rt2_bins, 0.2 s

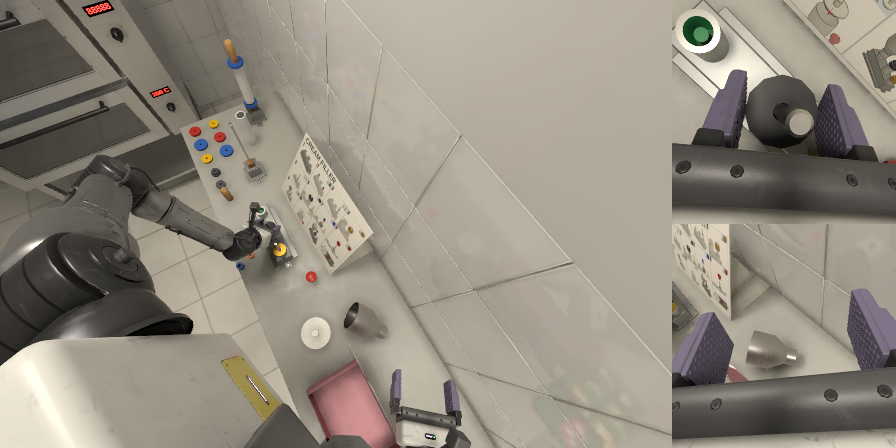R 250 -155 394, 77 54 -35, 57 -82 0, 94. L 268 440 126, 64 23 -73, 35 -94 0, 55. Base. Head 45 69. Camera 200 39 1010, 26 26 -93, 71 -71 0

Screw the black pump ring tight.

0 128 128 128 128 128 128 0 128 127 128 129 127 74 116 128 128 128 128 128
